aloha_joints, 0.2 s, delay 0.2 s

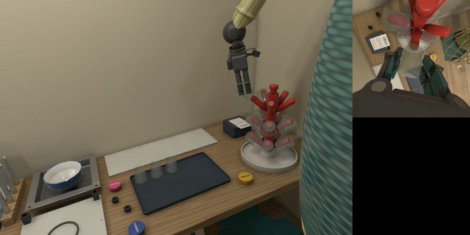R joints 149 26 1 120 -52 -44 -6, 590 -392 353, -12 -16 -98, -60 80 -6, 50. Torso joints 818. Camera 72 430 673, 70 -58 -42, -67 -74 -9
[2.594, 0.458, 0.009, 2.099, -0.906, -0.767, -0.097, 0.45, 0.818]

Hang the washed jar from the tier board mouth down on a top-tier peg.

[2.562, 0.465, -0.060, 2.144, -0.989, -0.670, -0.057, 0.36, 0.819]
